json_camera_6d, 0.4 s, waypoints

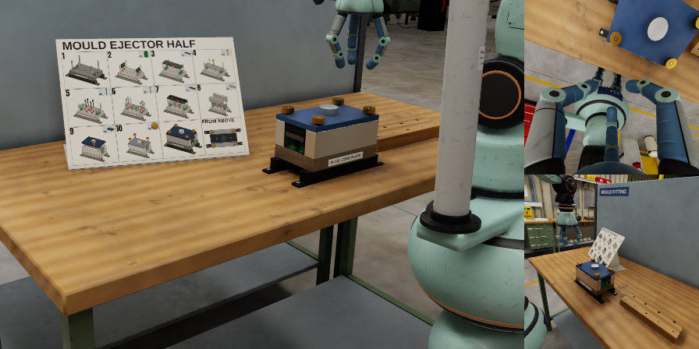R 182 -226 1206, -4 94 34, 86 -14 48, 48, tips 0 -32 146, 27 16 146, -28 16 147. Base. Camera 1380, 4 -94 -35
{"arm": {"position": [0.182, -0.226, 1.206], "rotation": [-0.503, -0.315, 0.805, 0.864, -0.145, 0.483], "gripper": 0.048, "thumb": [0.000, -0.032, 0.146], "index": [0.027, 0.016, 0.146], "middle": [-0.028, 0.016, 0.147]}, "base": [0.000, 0.000, 0.000]}

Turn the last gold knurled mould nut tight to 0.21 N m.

{"done": true}
